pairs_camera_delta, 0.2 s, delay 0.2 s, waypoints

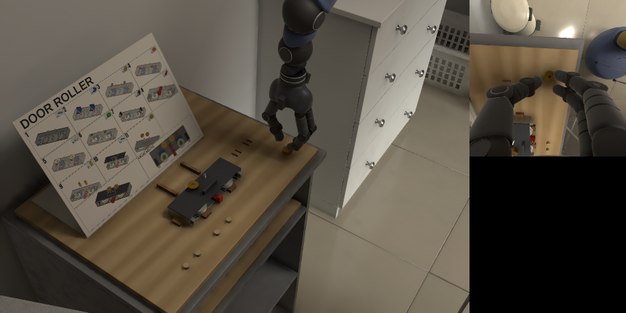R 132 -47 1433, -1 73 69, 81 41 -42, 20, tips 0 -22 176, 15 21 178, -15 21 178. Base. Camera 1023, 0 -72 -69

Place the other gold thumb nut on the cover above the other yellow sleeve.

position x=+2 y=+2 z=+2 rotation rx=+0.1 ry=-0.5 rz=-0.5 grip=+1 thumb thumb_x=+0 thumb_y=+0 thumb_z=+0 index index_x=+0 index_y=+0 index_z=+0 middle middle_x=+0 middle_y=+1 middle_z=+0 | base forward=+0 left=+0 turn_left=+0.0
